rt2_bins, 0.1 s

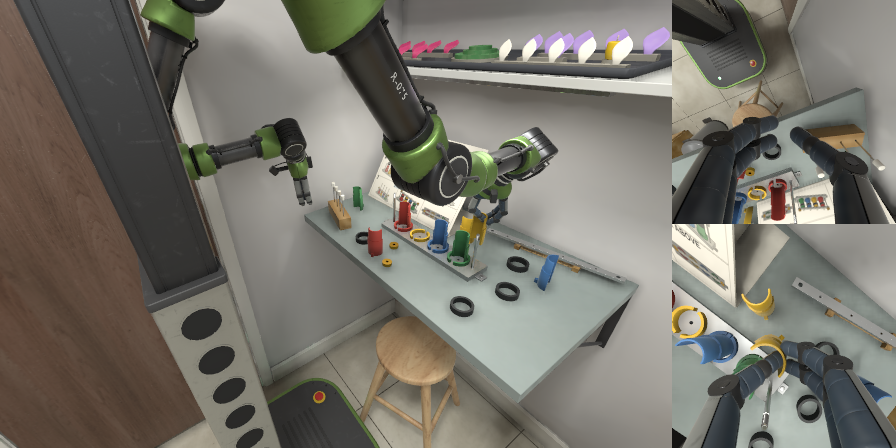R 641 -111 999, 26 15 -95, 69 -72 8, 0, tips 0 -8 145, 12 5 146, -12 6 146. L 272 269 1036, 10 3 -99, 45 89 7, 13, tips 0 15 146, 12 -15 147, -12 -14 147. Base. Camera -102 -568 1484, 42 74 -52, 84 -53 -8

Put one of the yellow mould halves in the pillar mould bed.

0 124 145 136 132 123 132 255 128 128 128 128 128 128 128 128 128 128 128 128 128 128 128 230 128 128 128 128 128 128 128 128 128 128 128 128
